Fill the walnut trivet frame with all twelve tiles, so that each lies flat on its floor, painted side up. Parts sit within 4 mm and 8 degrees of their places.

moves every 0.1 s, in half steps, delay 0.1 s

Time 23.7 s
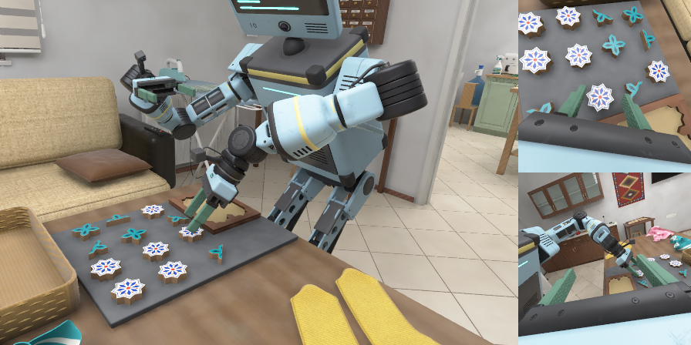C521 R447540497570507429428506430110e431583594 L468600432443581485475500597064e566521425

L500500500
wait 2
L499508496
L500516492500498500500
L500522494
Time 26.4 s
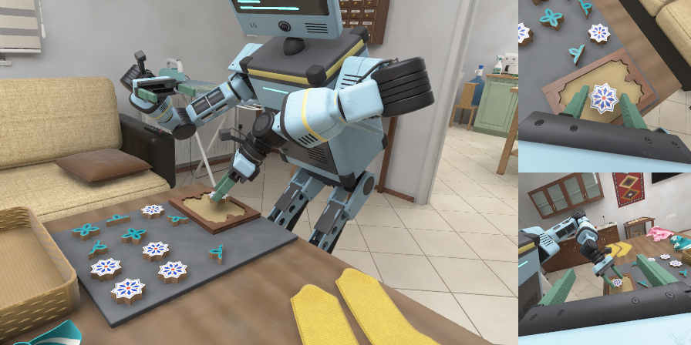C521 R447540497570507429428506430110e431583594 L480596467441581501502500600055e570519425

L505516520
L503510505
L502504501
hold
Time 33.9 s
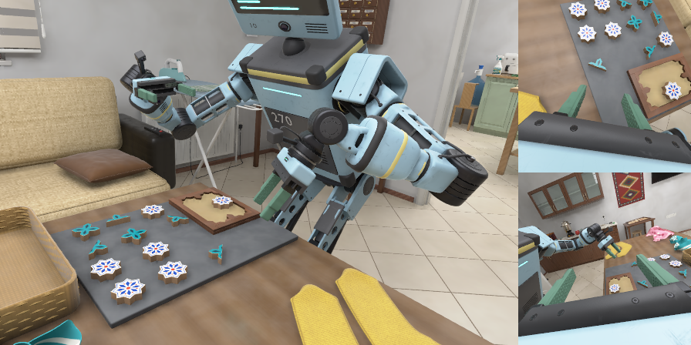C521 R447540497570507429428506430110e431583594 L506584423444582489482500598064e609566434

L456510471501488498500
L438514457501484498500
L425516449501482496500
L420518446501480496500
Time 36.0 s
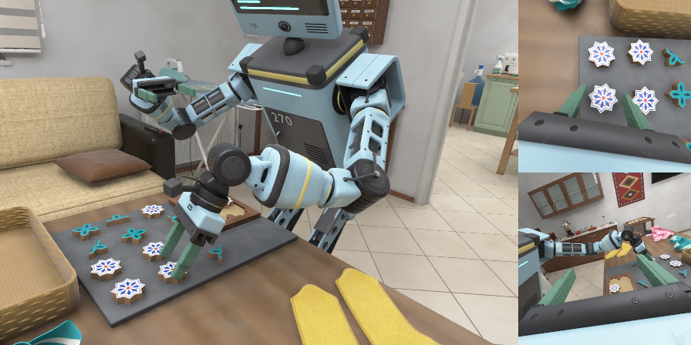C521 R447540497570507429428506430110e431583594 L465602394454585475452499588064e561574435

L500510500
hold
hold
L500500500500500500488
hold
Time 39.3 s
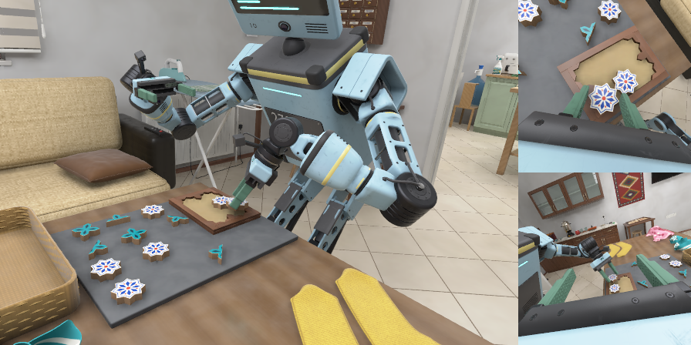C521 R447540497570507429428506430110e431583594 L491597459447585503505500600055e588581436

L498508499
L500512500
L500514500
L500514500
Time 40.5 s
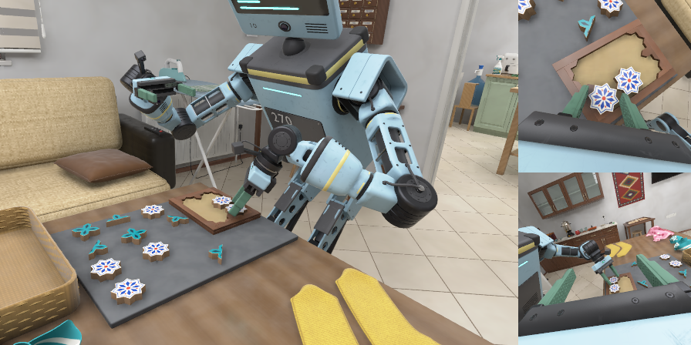C521 R447540497570507429428506430110e431583594 L491602459447585503505500600064e590582438

hold
L500492500
L500482500
L487474501500506500500
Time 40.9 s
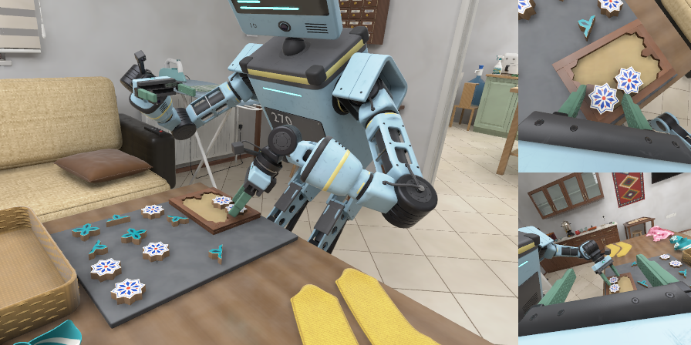C521 R447540497570507429428506430110e431583594 L491601459447585503505500600064e590582437

L467474499502512501500
L444484498501520502500
L426494495501530504500
L414500496503534505500
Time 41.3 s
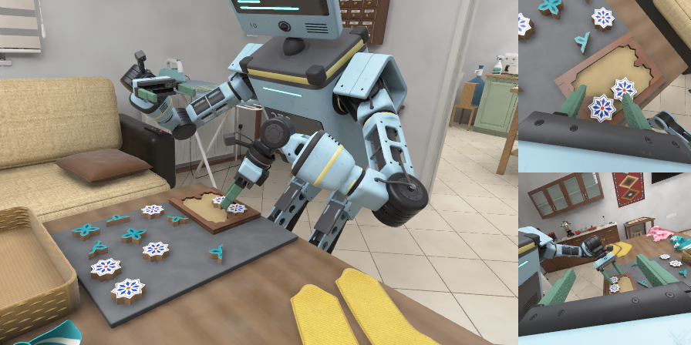C521 R447540497570507429428506430110e431583594 L482597459447584510517499598064e578581436

L412502495502534507500
L412502495502534507500
L412502495502534507500
L418502497502532507500
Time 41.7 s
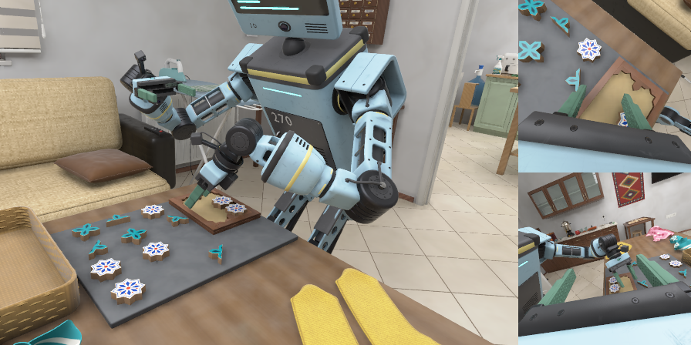C521 R447540497570507429428506430110e431583594 L463597458448581526543499590064e561580438

L424502497502532507500
L432504497501526504500
L443508496501516502500
L455510497
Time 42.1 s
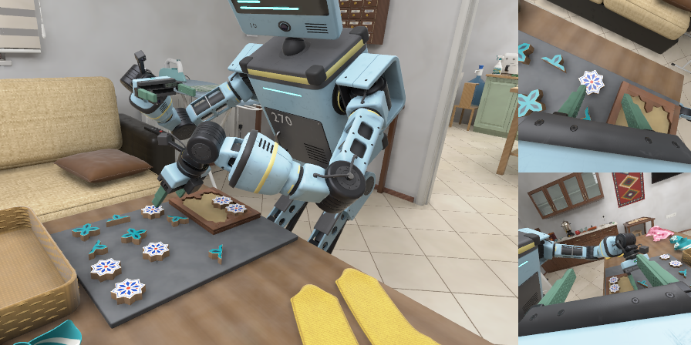C521 R447540497570507429428506430110e431583594 L448597457451579537560499580064e548577441

L466510496499502502500
L478508498
hold
hold
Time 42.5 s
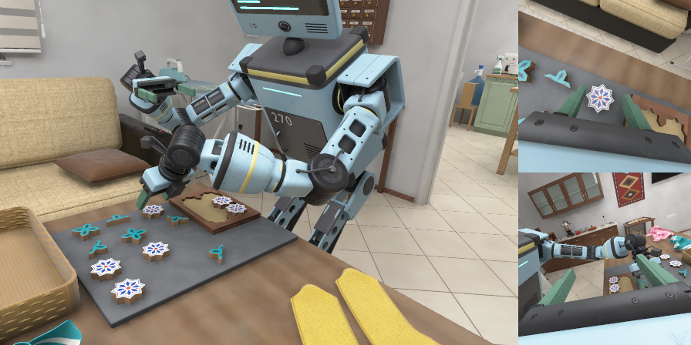C521 R447540497570507429428506430110e431583594 L440599457452578539563499578064e541575444

hold
hold
hold
L499506498
L497514495
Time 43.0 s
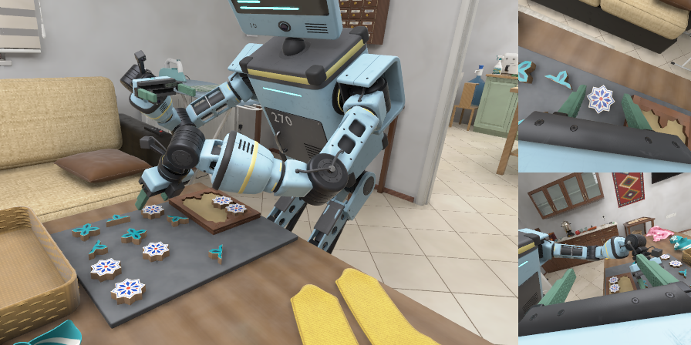C521 R447540497570507429428506430110e431583594 L440599457452578539562500578064e541575444

L499518496
L501516498
L500510500
hold
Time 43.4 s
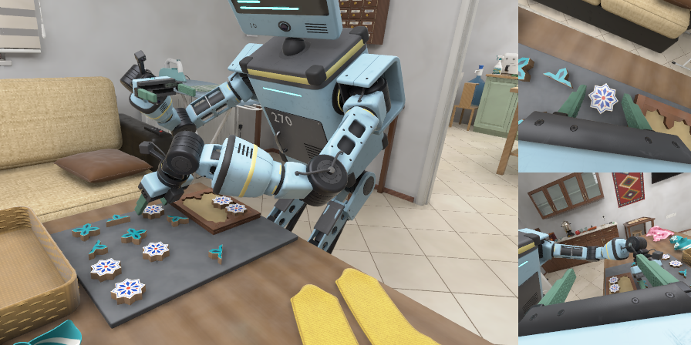C521 R447540497570507429428506430110e431583594 L440603456452578539562500578064e541576445

hold
hold
L500500500500500500488
hold
hold
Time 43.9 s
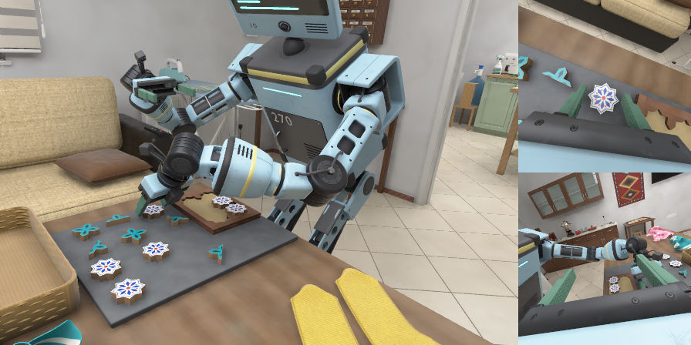C521 R447540497570507429428506430110e431583594 L440603456452578539562500578056e541576445

hold
L500492500
L500480500
L507468504500496500500
L519462514500490500500
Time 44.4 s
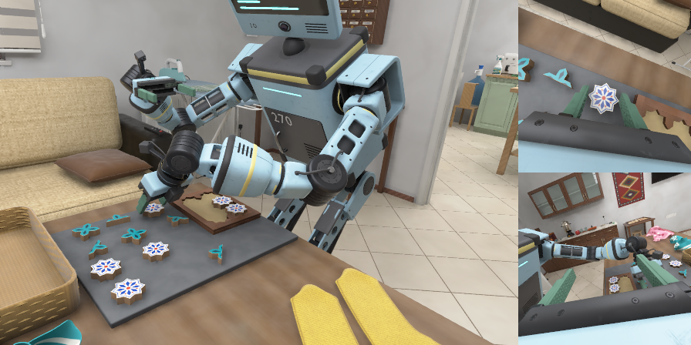C521 R447540497570507429428506430110e431583594 L440600456452578539562500578055e541575444

L534468526500480500500
L548484541500470500500
L559496548500466500500e559538496
L563500549500464500500
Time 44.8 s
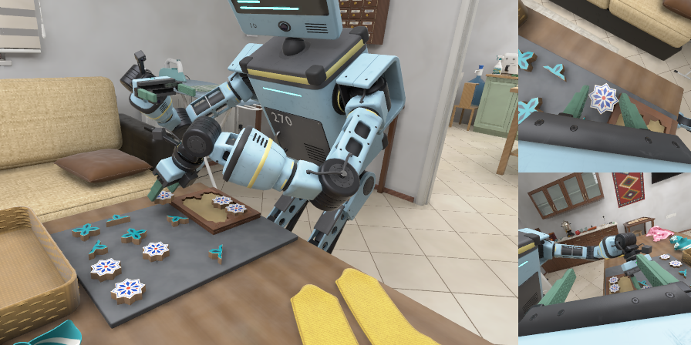C521 R447540497570507429428506430110e431583594 L448595463446579529547500588055e552580441

L563500549500464500500
L563500549500464500500
L561498549501464498500
L558498546501466498500
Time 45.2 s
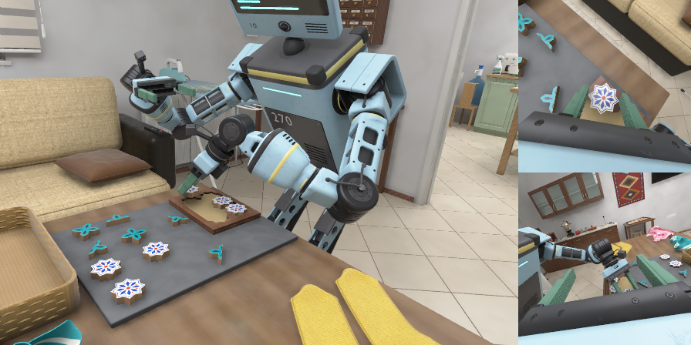C521 R447540497570507429428506430110e431583594 L461595472440579515525500597055e560585442

L546502536500474500500
L529508523502486501500
L513510512
L505508504
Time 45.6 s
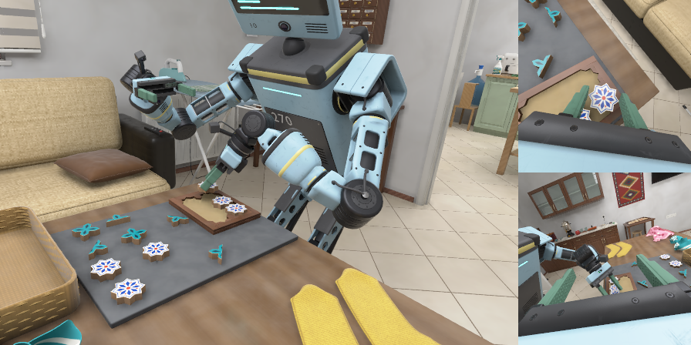C521 R447540497570507429428506430110e431583594 L471596480438578504506500600055e564589445

hold
L500502500
hold
hold
hold
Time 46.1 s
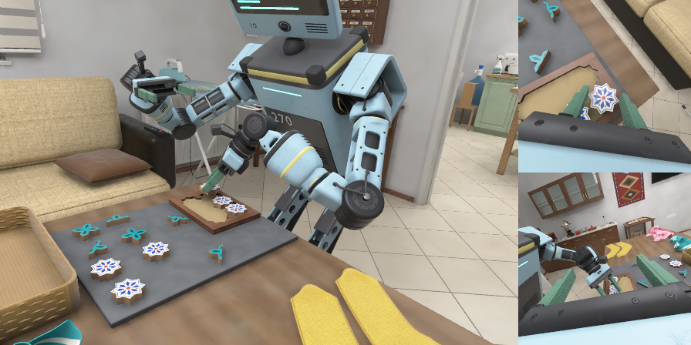C521 R447540497570507429428506430110e431583594 L472597481438579504506499600055e565590445

hold
L501502498498498499500
L501504498
L500506500
L500510500
L500514500
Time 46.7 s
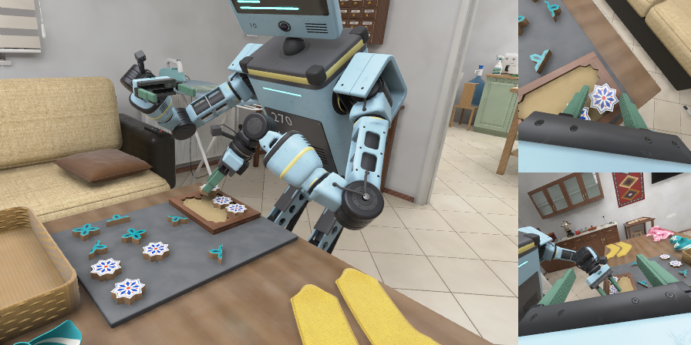C521 R447540497570507429428506430110e431583594 L471598480439579503505500600055e565590445

L500514500
L500512500
L502512501
L500508500
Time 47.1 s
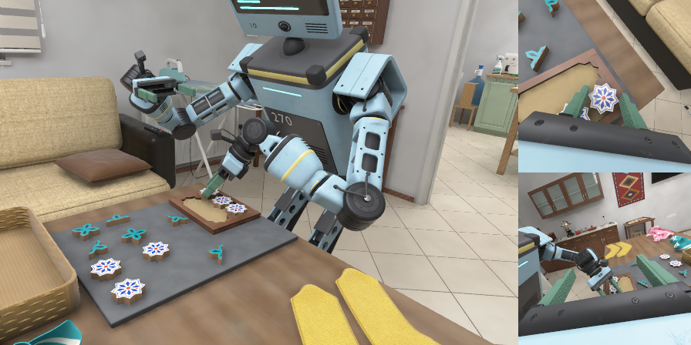C521 R447540497570507429428506430110e431583594 L472600480439579503505500600055e566591446

hold
hold
hold
L500500500500500500509
hold
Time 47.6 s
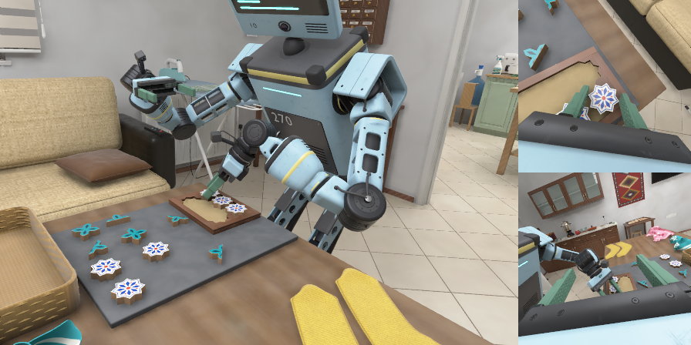C521 R447540497570507429428506430110e431583594 L472601480439579503505500600055e567592446

hold
hold
L500492500
L500480500
